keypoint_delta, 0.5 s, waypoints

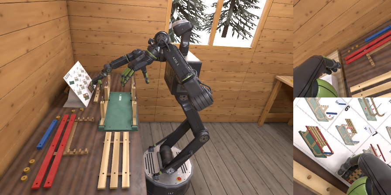R -405 755 1475, 0 100 0, -99 0 -12, 44, tips 15 18 125, 23 76 125, 6 76 126, -10 40 66, -21 39 60. L -28 343 765, -1 100 0, 96 1 27, 96, tips 15 12 123, 21 -106 124, 4 -106 125, -13 -107 122, -28 -104 102. Base. Camera 831, 4 48 87, 100 -7 0

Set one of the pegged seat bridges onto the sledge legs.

R502560496505500502496499501t500500500r500500499l500501500 L500500500 B500500500
